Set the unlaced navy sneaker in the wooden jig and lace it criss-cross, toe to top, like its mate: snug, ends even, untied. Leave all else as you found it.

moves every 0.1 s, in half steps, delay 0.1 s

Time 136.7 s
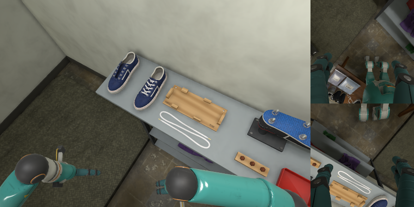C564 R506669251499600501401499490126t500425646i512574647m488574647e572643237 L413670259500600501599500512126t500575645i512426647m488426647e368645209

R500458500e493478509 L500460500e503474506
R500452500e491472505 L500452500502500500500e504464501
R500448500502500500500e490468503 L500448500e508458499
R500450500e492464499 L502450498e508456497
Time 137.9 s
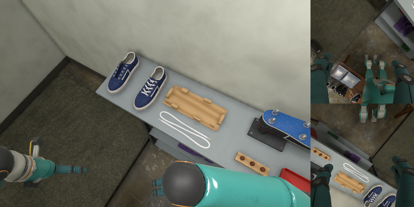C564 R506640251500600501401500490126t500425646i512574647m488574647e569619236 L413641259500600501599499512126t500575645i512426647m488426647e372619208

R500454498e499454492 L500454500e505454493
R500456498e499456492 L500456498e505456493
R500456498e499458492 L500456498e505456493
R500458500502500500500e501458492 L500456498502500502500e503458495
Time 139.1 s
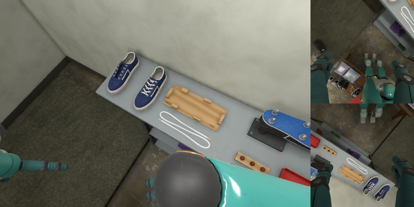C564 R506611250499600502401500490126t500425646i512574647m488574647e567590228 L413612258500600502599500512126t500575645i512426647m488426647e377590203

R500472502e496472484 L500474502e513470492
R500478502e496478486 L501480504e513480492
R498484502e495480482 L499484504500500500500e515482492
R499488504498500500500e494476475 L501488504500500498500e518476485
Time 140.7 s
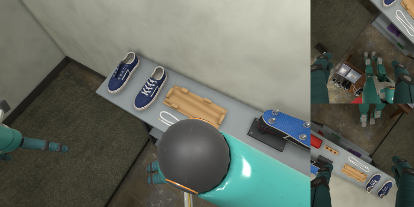C564 R508607257499600501400499496126t500425646i512574647m488574647e565583225 L415608272500600501600500505126t500575645i512426647m488426647e380583212

B549525445
B554527439
B558529435
B560530433
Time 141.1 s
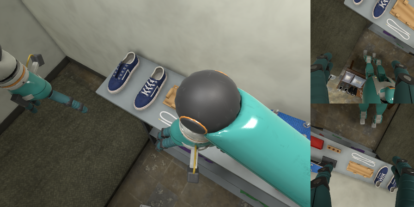C564 R515607275499600501401499516126t500425646i512574647m488574647e565583232 L427608307501600501599499485126t500575645i512426647m488426647e382583259

B561530432
B561530432
B559530434
B556528438
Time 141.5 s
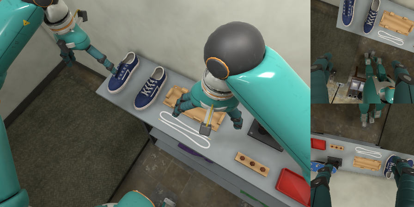C564 R525607289500600501406499533126t500425646i512574647m488574647e566583237 L444608337501600500595499468126t500575645i512426647m488426647e389583292

B551525443
B544523450
B537520458
B529516467
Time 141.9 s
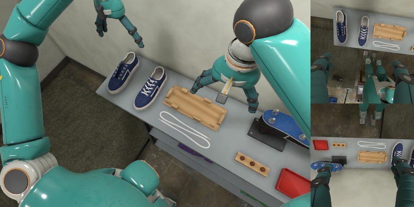C564 R537607302500600501413499550126t500425646i512574647m488574647e569583244 L466608363501600500587499451126t500575645i512426647m488426647e406583333

L499498496500500500500 B521511476
B512506486
hold
hold
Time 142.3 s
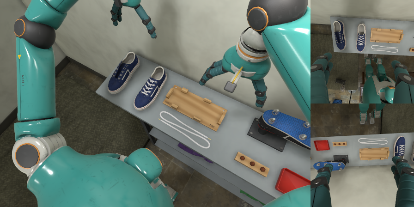C564 R541607305500600500416499554126t500425646i512574647m488574647e570583246 L473608370500600500585499447126t500575645i512426647m488426647e412583342

L497496494
hold
hold
hold
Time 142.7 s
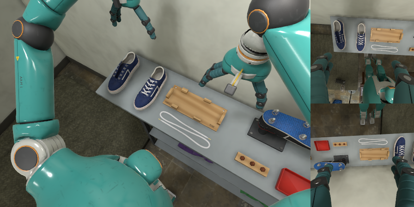C564 R541607304500600501416499554126t500425646i512574647m488574647e570583245 L473608369501600500585499447126t500575645i512426647m488426647e412583342

hold
hold
hold
hold
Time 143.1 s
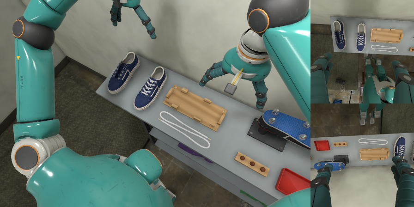C564 R541606304500600501416499554126t500425646i512574647m488574647e570583245 L473608369501600500585499447126t500575645i512426647m488426647e412583342

E505500
E523500
E546500
E558500
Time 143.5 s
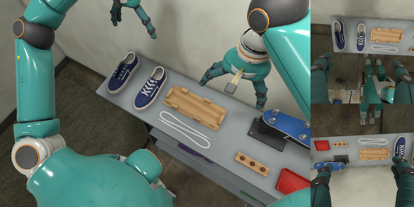C564 R541607304500600501416499554126t500425646i512574647m488574647e570583245 L473608369501600500585499447126t500575645i512426647m488426647e412583342

E549500
hold
hold
hold
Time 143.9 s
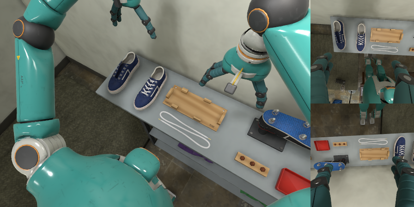C564 R541607304500600501416499554126t500425646i512574647m488574647e570583245 L473608369501600500585499447126t500575645i512426647m488426647e412583342

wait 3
L498502501t500499500i500501500m500501500
L493510504t500491500i500509500m500509500e490498499
L488524510t500493502i500503501m500503501e480496498
L479544518t500485504i500511503m500512503e466498498
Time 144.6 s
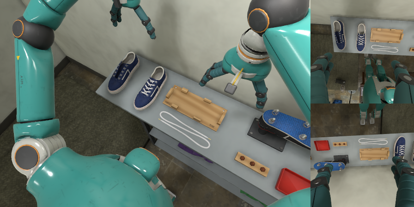C564 R541607304500600501416499554126t500425646i512574647m488574647e570583245 L472609369501600500585500447126t500573646i512428647m488428647e411583342

L468562528t500498499i500504499m500504499e456512505
L460576535t500500498i500502499m500502499e453528511
L457584537t500503497i500500498m500499498e452538514
L455584538t500500499i500498499e454536510
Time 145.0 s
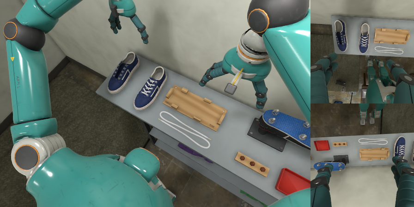C564 R541607304500600501416499554126t500425646i512574647m488574647e570583245 L465623376500600500585500447112t500565646i512436647m488436647e400588344

L455588538t500487503i500511502m500511502
L455586538500500500500t500499500i500502500m500502500
L455588538t500491501i500507501m500507501
L456586540t500505498i500496499m500496499
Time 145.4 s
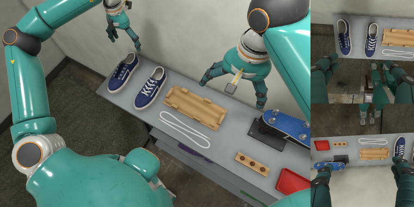C564 R541607304500600501416499554126t500425646i512574647m488574647e570583245 L455642384500600500585500447102t500560647i512440648m488440648e391596345

L455586538
L455586538500500500500i500496499
L455586538
L455586538
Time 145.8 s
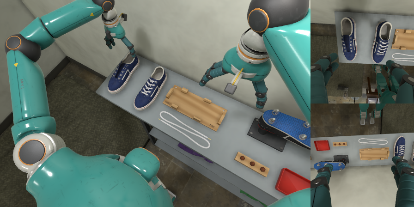C564 R541607304500600501416499554126t500425646i512574647m488574647e570583245 L446659391500600500585500447108t500563646i512438647m488438647e387602346

L455588538
L459588536
L462586534500502500500
L469582527
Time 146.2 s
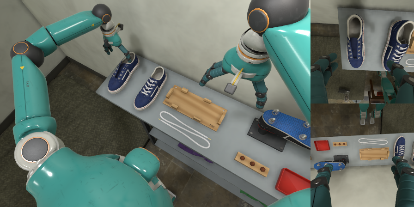C564 R541606304500600501416499554126t500425646i512574647m488574647e570583245 L436680400500600499585500447109t500564645i512437647m488437647e385613347

L479574518
L489556509
L496538505
L498518501
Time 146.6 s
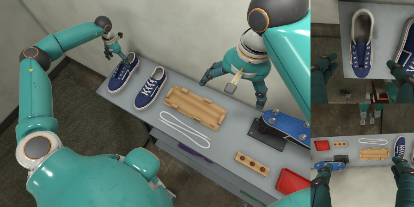C564 R541607304500600501416499554126t500425646i512574647m488574647e570583245 L431694404500600499584500446109t500564645i512437647m488437647e385619348

hold
L500500500
hold
L500502500
L500510500
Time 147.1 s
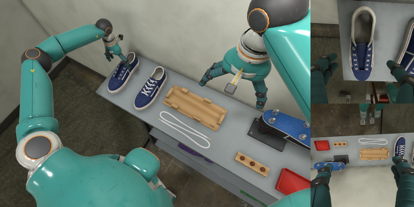C564 R541606304500600501416499554126t500425646i512574647m488574647e570583245 L431696404500600499584500446109t500564645i512437647m488437647e385619348

L498524501
L498544501
L498558501
L498568501
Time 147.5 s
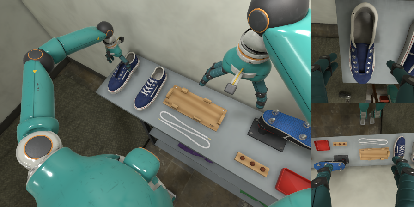C564 R541607304500600501416499554126t500425646i512574647m488574647e570583245 L431703404500600499584500446109t500564645i512437647m488437647e387623349

L500570500
L500562500
L500550500
L500532500e508510502
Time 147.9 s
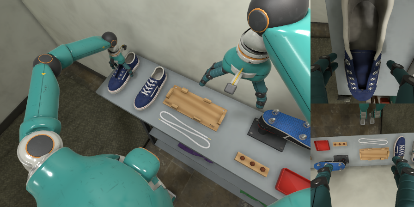C564 R541607304500600501416499554126t500425646i512574647m488574647e570583245 L431715404500600499584500446109t500564645i512437647m488437647e389629349

L500518500
L500506500
hold
hold
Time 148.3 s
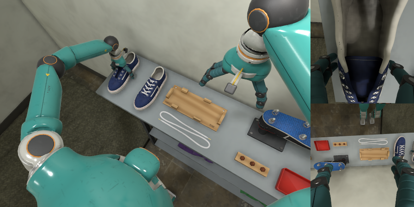C564 R541606304500600501416499554126t500425646i512574647m488574647e570583245 L431720404500600499584500446109t500564645i512437647m488437647e390631350

hold
Lt500494500i500504500m500503500
Lt500487500i500512500m500511500
hold
Li500512500m500511500
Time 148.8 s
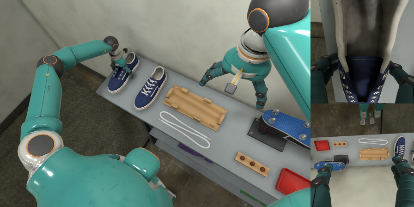C564 R541607304500600501416499554126t500425646i512574647m488574647e570583245 L431720404500600499584500446095t500556645i512444647m488443647e390631350

Lt500507500i500512500m500511500
Lt500506500i500501500m500499500
Lt500490501i500507500m500508500
Lt500473500i500517499m500517499
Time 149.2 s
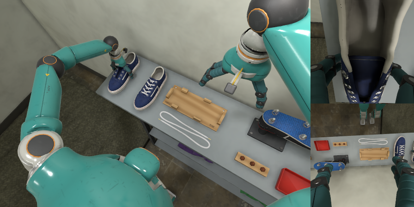C564 R541606304500600501416499554126t500425646i512574647m488574647e570583245 L431720404500600499584500446091t500558646i512451647m488449647e390631350

Lt500459495i500529496m500530496
Lt500462495i500530496
Lt500461494i500531495m500531496
Li500531495
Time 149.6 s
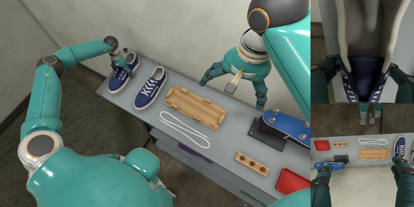C564 R541606304500600501416499554126t500425646i512574647m488574647e570583245 L431720404500600499584499446085t500554646i512453647m488451647e390631350

hold
L500500500
L500492500
L500478500
L502460499t500463493i500530495m500530495
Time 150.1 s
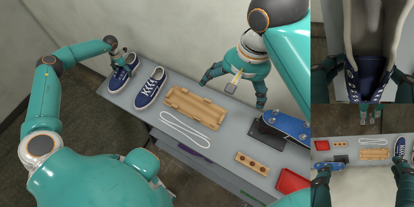C564 R541607304500600501416499554126t500425646i512574647m488574647e570583245 L431719404500600499584499446078t500550645i512456646m488454647e390630350

L501436502
L504418500500498500500
L507416496500496500500
L519424488500490500500
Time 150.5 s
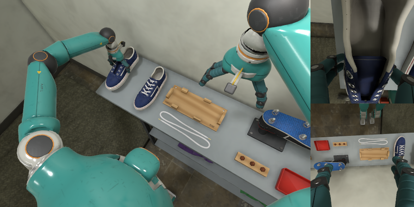C564 R541606304500600501416499554126t500425646i512574647m488574647e570583245 L432703403500600500585500447077t500549645i512456647m488454647e386622349

L533438477498484501500
L551452465498476501500
L565464456500470500500
L574478453500466500500
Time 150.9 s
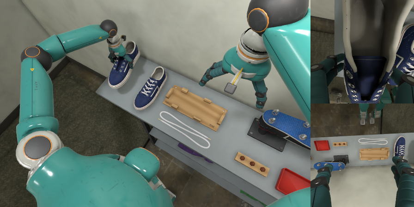C564 R541607304500600501416499554126t500425646i512574647m488574647e570583245 L442692397500600500593500463077t500549645i512456647m488454647e387616349

L577486453498464501500
L581494456498462501500e546492509
L580498458500462500500e550494508
L579498457500464500500e552498507
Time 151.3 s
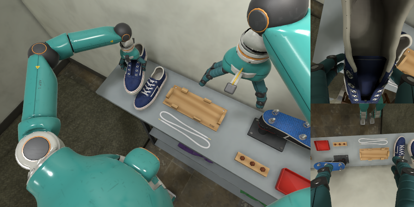C564 R541606304500600501416499554126t500425646i512574647m488574647e570583245 L459691387500600500599500490077t500549645i512456647m488454647e397615351

L579498457500464500500e554500506
L581500456499464498500e558502506
L579500457499462498500
L578496455500462500500
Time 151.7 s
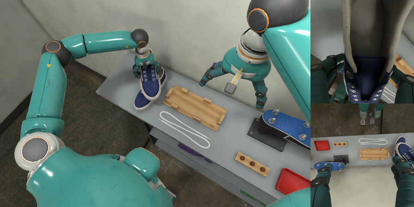C564 R541607304500600501416499554126t500425646i512574647m488574647e570583245 L476691378500600500599500517077t500549645i512456647m488454647e409615352

L577498453500464500500
L578498455500464500500
L578500455500464500500
L577504453500462500500
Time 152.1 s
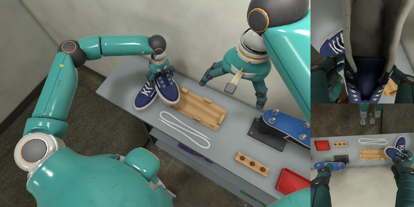C564 R541606304500600501416499554126t500425646i512574647m488574647e570583245 L493691368500600500590500543077t500549645i512456647m488454647e423616351

L577508453500462500500
L578514455500464500500
L578524455500464500500
L575538454502466499500
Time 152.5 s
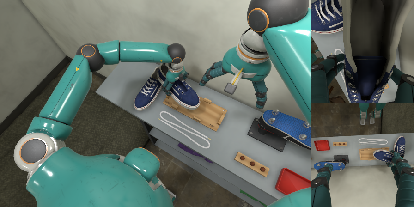C564 R541606304500600501416499554126t500425646i512574647m488574647e570583245 L510695358499600499575501567077t500549645i512456647m488454647e439619346

L570548458502468499500
L563552462499470498500
L553550468499474498500
L540538477502482499500
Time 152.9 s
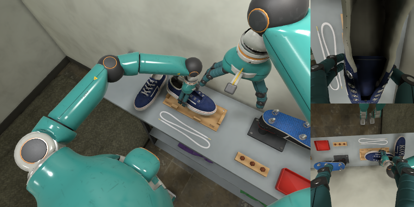C564 R541607304500600501416499554126t500425646i512574647m488574647e570583245 L523705351500600499560501580077t500549645i512456647m488454647e451625341

L526524486502488499500
L512510492
hold
hold
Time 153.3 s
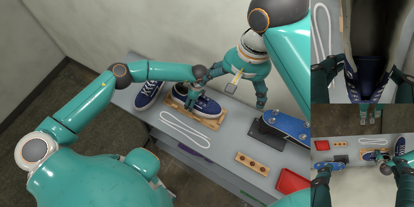C564 R541606304500600501416499554126t500425646i512574647m488574647e570583245 L528710348500600500553500585077t500549645i512456647m488454647e457630336

hold
L500500500
L500504500501500497500
L499510498
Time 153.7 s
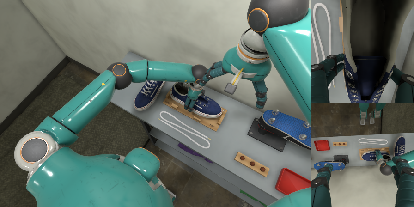C564 R541607304500600501416499554126t500425646i512574647m488574647e570583245 L528710348501600500553500585077t500549645i512456647m488454647e457630336

L496514498500502496500
L498518497
L499518498501502497500
L499520498
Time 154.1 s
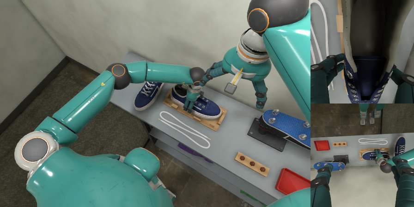C564 R541607304500600501416499554126t500425646i512574647m488574647e570583245 L527714348503600500554499584077t500549645i512456647m488454647e456632337

L499518498
L500516500
L500512500501500497500
L500510500
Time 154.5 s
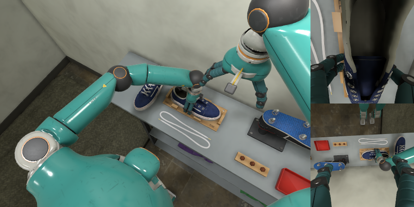C564 R541606304500600501416499554126t500425646i512574647m488574647e570583245 L527717348503600500555498584077t500549645i512456647m488454647e456634336

L498510501
L498510501
hold
hold
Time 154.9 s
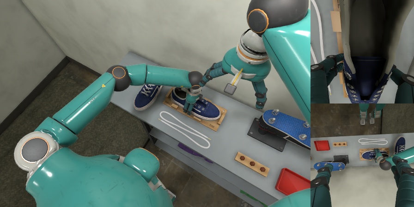C564 R541607304500600501416499554126t500425646i512574647m488574647e570583245 L527718348505600501555496584077t500549645i512455647m488453647e455634337

L498510501498500504500t500473497i500524497m500524498
Lt500491500i500508500m500508500
Lt500501500i500499500m500499500
L498510501t500502500i500498500m500498500
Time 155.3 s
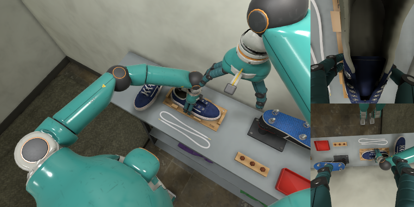C564 R541607304500600501416499554126t500425646i512574647m488574647e570583245 L527718348504600502555496584080t500550645i512453647m488451647e455634337

Lt500503500i500497500m500497500
Lt500505500i500497500m500497500
Lt500514501i500487500m500488500
Lt500516500i500486500m500488500
Lt500519500i500489500
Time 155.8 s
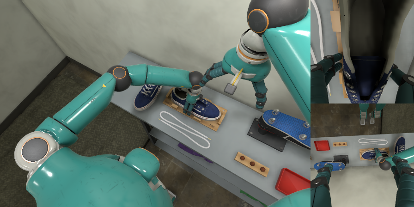C564 R541606304500600501416499554126t500425646i512574647m488574647e570583245 L527717347504600502554496584094t500553646i512442647m488441647e455634337

Lt500520498
Lt500519497m500499500
Lt500518496
Lt500518496
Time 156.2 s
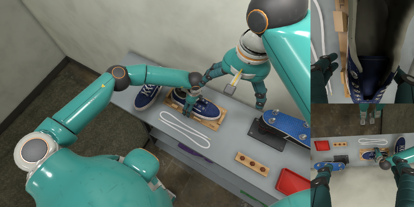C564 R541606304500600501416499554126t500425646i512574647m488574647e570583245 L527717347505600502554496584103t500558646i512438647m488438647e455634337

Lt500516496
Lt500498501
Lt500491502
hold
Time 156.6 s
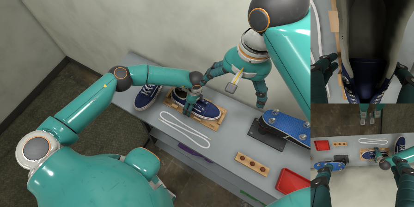C564 R541606304500600501416499554126t500425646i512574647m488574647e570583245 L527719348504600501555497584114t500569644i512438647m488438647e456635336

Lt500494501
hold
L500498500
L499480498
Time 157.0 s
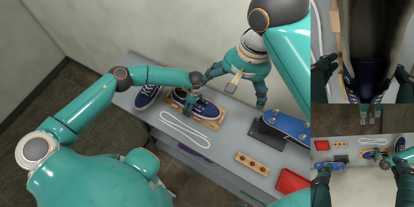C564 R541606304500600501416499554126t500425646i512574647m488574647e570583245 L527719348503600500555498584108t500563645i512438647m488438647e456635336

L500456500
L500430500
L500414500
L498420501
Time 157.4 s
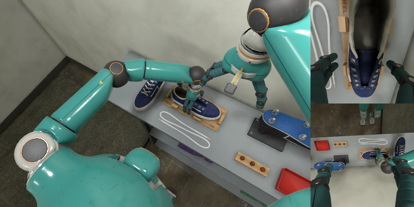C564 R541606304500600501416499554126t500425646i512574647m488574647e570583245 L527705348504600501554497584108t500563645i512438647m488438647e454627339

L500442500
L500472500
hold
hold
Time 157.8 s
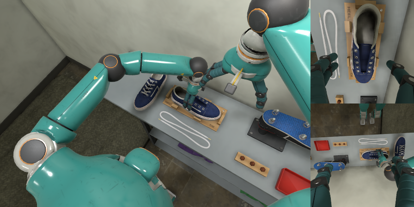C564 R541607304500600501416499554126t500425646i512574647m488574647e570583245 L527697348503600500555498584108t500563645i512438647m488438647e453622339

hold
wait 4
R506512501501498502500e506500491 L492498488t500498500i500502499m500502499e493488504
R514528503502496503500e511500481 L485494476t500489501i500511500m500511500
R524550504503494508500e520506468 L476490463500502500500t500489500i500511500m500511500
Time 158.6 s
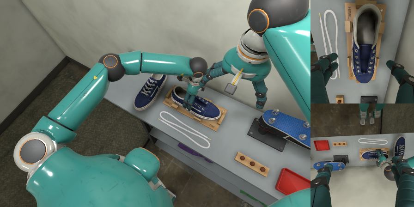C564 R542608305499600501415498553126t500425646i512574647m488574647e571583243 L526697346504600500555498584106t500562645i512439647m488439647e451620340

R531570504505492511500e531522463 L472488452500506500500t500491500i500512500m500512500
R535586504506490513500e540542465 L476490451500514500500t500494500i500512500m500512500
R538598500508488512500e542554466 L483496459500522500500t500496500i500512500m500512500
R535598495508486512500e540556458 L493498471500530500500t500495500i500512500m500512500
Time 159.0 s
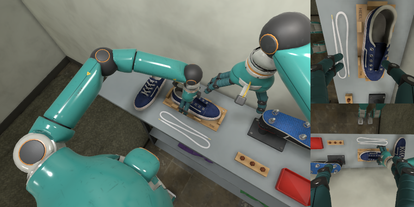C564 R548624306491600504412490547126t500425646i512574647m488574647e579591236 L521695336504600500561497579080t500551646i512454647m488454647e447617343

R529600486508486512500 L500502481501534502500t500493500i500512500m500512500
R525600479508488512500 L504504483499536503500t500491500i500512500m500512500
R522602474508488512500 L504506483499538503500t500491500i500512500m500512500
R517598468509488511500 L505504485500538500500t500491500i500512500m500512500
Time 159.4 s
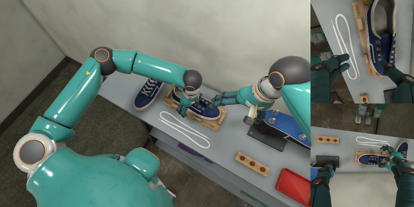C564 R554646302482598508409480537126t500425646i512574647m488574647e586603226 L521695332503600500579498561059t500543646i512468647m488467647e448617342

R513596461509488511500 L505506485502536499500t500488500i500512500m500512500
R509594454509488511500 L504506483502536499500t500488500i500512500m500512500
R504592450509488511500 L504506483500538500500t500488500i500512500m500513500
R498588444509488511500 L503504486500538500500t500487500i500506500m500506500
